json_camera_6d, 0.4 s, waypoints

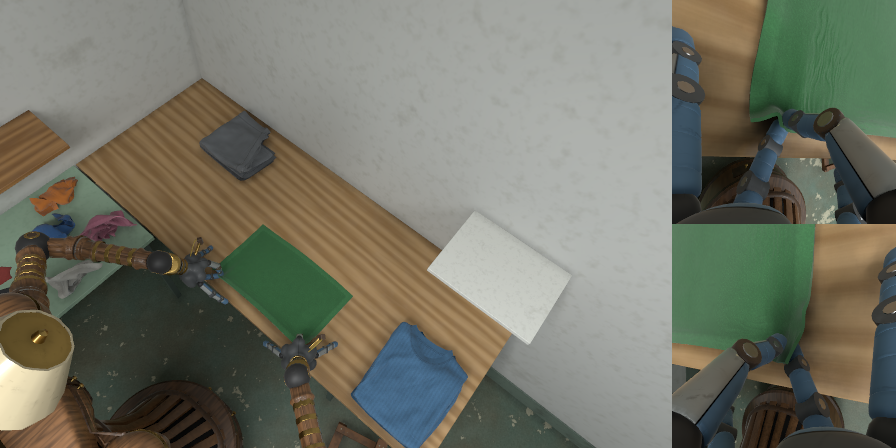R -133 442 1690, -5 -10 99, -2 99 10, 0, tips 0 -9 181, 129 0 171, 5 5 182, -124 0 174. L -466 199 1804, 49 24 84, 80 -51 -32, 0, tips 0 11 179, 123 0 175, 0 -6 181, -116 0 177. Base. Camera 2520, 6 -49 -87
{"right": {"position": [-0.133, 0.442, 1.690], "rotation": [0.999, 0.017, 0.051, -0.022, 0.995, 0.100], "gripper": 0.000, "thumb": [0.000, -0.009, 0.181], "index": [0.129, 0.000, 0.171], "middle": [0.005, 0.005, 0.182], "ring": [-0.124, 0.000, 0.174]}, "left": {"position": [-0.466, 0.199, 1.804], "rotation": [-0.352, -0.825, 0.441, 0.800, -0.510, -0.316], "gripper": 0.000, "thumb": [0.000, 0.011, 0.179], "index": [0.123, 0.000, 0.175], "middle": [0.000, -0.006, 0.181], "ring": [-0.116, 0.000, 0.177]}, "base": [0.000, 0.000, 0.000]}

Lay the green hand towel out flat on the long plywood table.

{"right": {"position": [-0.134, 0.444, 1.690], "rotation": [0.999, 0.014, 0.051, -0.019, 0.995, 0.099], "gripper": 0.000, "thumb": [0.000, 0.028, 0.154], "index": [0.129, 0.000, 0.171], "middle": [0.000, -0.046, 0.141], "ring": [-0.129, 0.000, 0.170]}, "left": {"position": [-0.470, 0.202, 1.802], "rotation": [-0.351, -0.826, 0.441, 0.801, -0.509, -0.315], "gripper": 0.000, "thumb": [0.000, -0.021, 0.156], "index": [0.129, 0.000, 0.171], "middle": [0.000, 0.040, 0.141], "ring": [-0.116, 0.000, 0.177]}, "base": [0.000, 0.000, 0.000]}
